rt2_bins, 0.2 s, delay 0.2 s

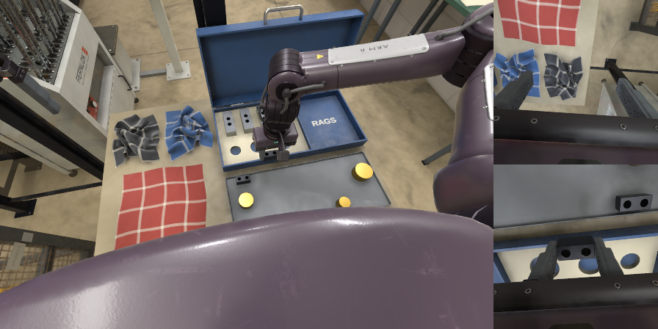R 407 -146 92, 0 0 -100, 1 100 0, 46. L 444 344 356, 0 0 -100, 0 100 0, 110. Base. Head -11 63. Camera 117 -11 640, 44 -9 -89, -20 -98 0

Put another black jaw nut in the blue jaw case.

0 158 111 128 128 128 128 170 128 128 128 128 128 128 0 128 128 128 128 128
